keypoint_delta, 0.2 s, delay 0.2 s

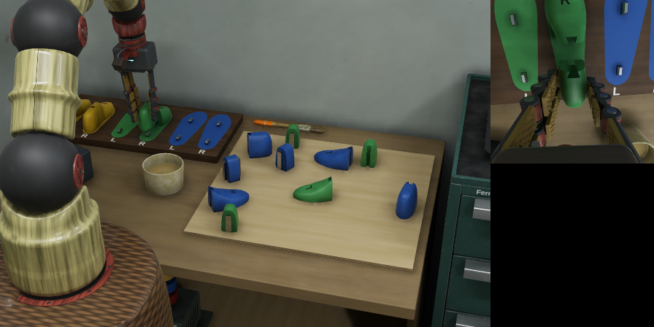R -268 953 1769, 7 100 -2, 96 -7 -29, 34. Base. Camera 1822, -1 53 85, 100 2 0

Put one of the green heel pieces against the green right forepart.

R501505500532498491467503511 B500500500
